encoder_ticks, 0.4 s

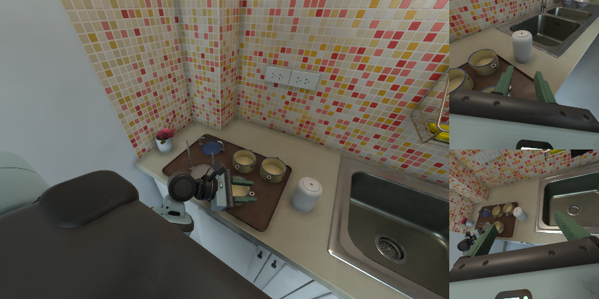R joints 37 99 26 141 103 -62 -128, 362 -269 1271, 73 36 -58, 28 -93 -24, 110. L joints 14 -5 7 134 48 -81 123, 428 129 963, 62 -69 -36, -78 -58 -22, 40. Torso joints 466. Base. Head 32 42. Camera 145 44 1392, 63 40 -67, 53 -85 0
2466,3175,2349,3657,3215,1339,596,110,2206,1993,2129,3571,2600,1123,3451,40,466,0,0,2048,2414,2525

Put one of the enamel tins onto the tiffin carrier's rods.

2468,3175,2351,3656,3217,1337,595,110,2216,1993,2090,3583,2424,1096,3626,40,466,0,0,2048,2413,2525
